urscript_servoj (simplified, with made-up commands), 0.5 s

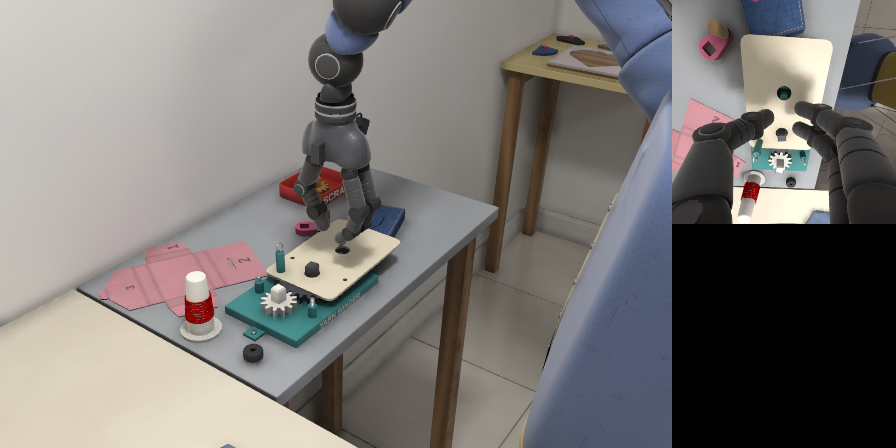R joints 131 20 -112 127 -62 27 18, 548 11 97, 0 0 -100, -100 2 0, 25, tips 0 -24 176, 15 23 178, -15 23 178. Torso joints 443. Camera -22 822 653, 50 -71 -49, -82 -58 1
servoj([2.2834, 0.3429, -1.9473, 2.2102, -1.0802, 0.4651, 0.3082])
rq_move(214)
set_thumb([0.000, -0.024, 0.176])
set_index([0.015, 0.023, 0.178])
set_middle([-0.015, 0.023, 0.178])
set_torso([0.443])

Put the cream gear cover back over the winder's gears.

servoj([2.2692, 0.3245, -1.9557, 2.2126, -1.0848, 0.4429, 0.3098])
rq_move(94)
set_thumb([0.000, -0.063, 0.176])
set_index([0.015, 0.062, 0.178])
set_middle([-0.015, 0.061, 0.178])
